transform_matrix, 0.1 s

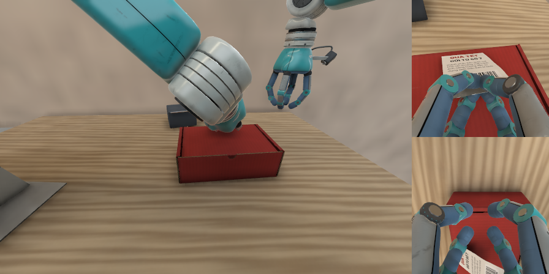R 571 -208 950, 1 0 -100, -77 64 -1, 27, tips 0 -20 123, 20 0 123, 0 20 123, -20 0 123. L 522 -52 923, 83 -23 -51, 26 -65 71, 0, tips 0 6 122, 7 0 122, 0 -6 123, -7 0 122. Base. Head 0 28. Camera 168 0 1061, 88 0 -47, 0 -100 0
right matrix: -0.636 -0.771 0.010 0.571 -0.771 0.636 0.004 -0.208 -0.009 -0.005 -1.000 0.950; gripper: 0.027; thumb: 0.000 -0.020 0.123; index: 0.020 0.000 0.123; middle: 0.000 0.020 0.123; ring: -0.020 0.000 0.123
left matrix: 0.492 0.264 0.830 0.522 0.728 -0.647 -0.226 -0.052 0.478 0.715 -0.511 0.923; gripper: 0.000; thumb: 0.000 0.006 0.122; index: 0.007 0.000 0.122; middle: 0.000 -0.006 0.123; ring: -0.007 0.000 0.122
base: 0.000 0.000 0.000
head: 0.000 0.490

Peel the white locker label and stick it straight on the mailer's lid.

right matrix: -0.636 -0.771 0.010 0.572 -0.771 0.636 0.004 -0.208 -0.009 -0.005 -1.000 0.949; ring: -0.021 0.000 0.124
left matrix: 0.492 0.264 0.830 0.508 0.728 -0.648 -0.225 -0.054 0.478 0.715 -0.511 0.909; gripper: 0.001; thumb: 0.000 -0.003 0.117; index: -0.011 0.000 0.110; middle: 0.001 0.010 0.112; ring: 0.004 0.000 0.116
base: 0.000 0.000 0.001
